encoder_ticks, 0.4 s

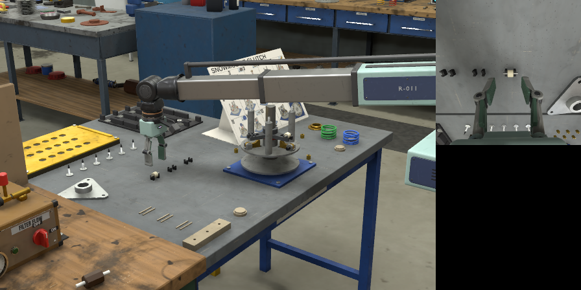R joints -17 84 232 233 0 -84 16, 928 275 69, 0 0 -100, -3 100 0, 50. Torso joints 701. Base. Camera -333 1516 795, 59 -72 -36, -78 -62 -2
1850,3006,232,233,2046,1091,2227,50,701,0,0,2048

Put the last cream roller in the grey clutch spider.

1847,3004,234,235,2046,1095,2253,50,701,0,0,2048
